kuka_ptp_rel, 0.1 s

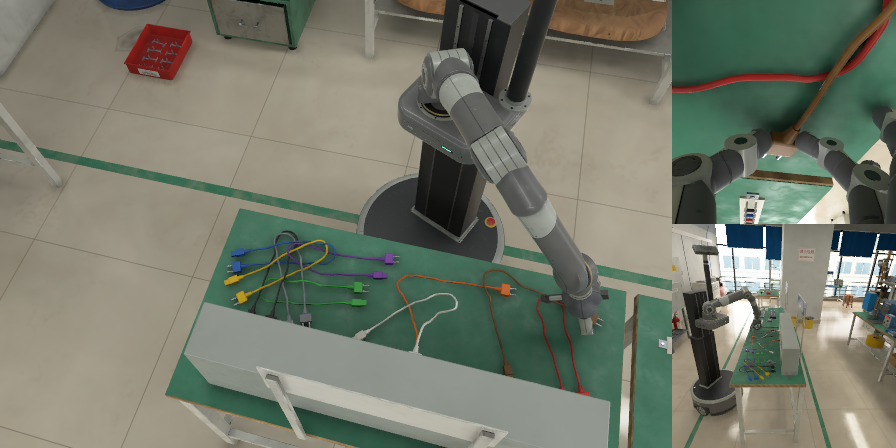R joints -47 65 30 90 -29 22 -139, 217 634 811, -20 32 -93, -85 -53 0, 22, tips 0 -24 174, 30 92 177, 0 21 178, -30 92 177. Torso joints 843. Base. Camera 1091 554 2471, -35 -35 -87, -64 77 -5

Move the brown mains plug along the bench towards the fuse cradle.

GRIP(8.1)
SET_thumb({thumb_x 0.0, thumb_y -5.1, thumb_z 2.1})
SET_middle({middle_x 0.0, middle_y 14.0, middle_z 6.0})
SET_ring({ring_x 0.0, ring_y -1.9, ring_z 0.5})
